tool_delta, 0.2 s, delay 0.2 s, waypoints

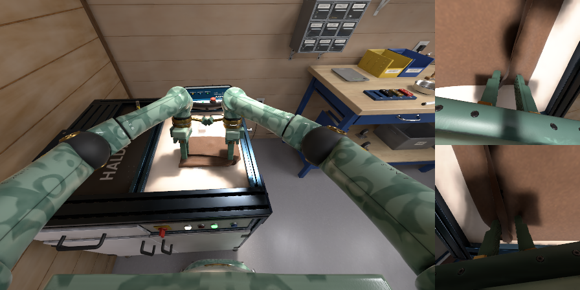R 51 466 357, -1 93 -37, 3 37 93, 25. L -130 465 361, -1 93 -37, -2 -37 -93, 25. Base. Head 0 49. Camera 1387, 0 75 66, 100 0 0

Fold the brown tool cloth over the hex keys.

R500506499483500500511 L500494500517500500511 B500500500 E500500
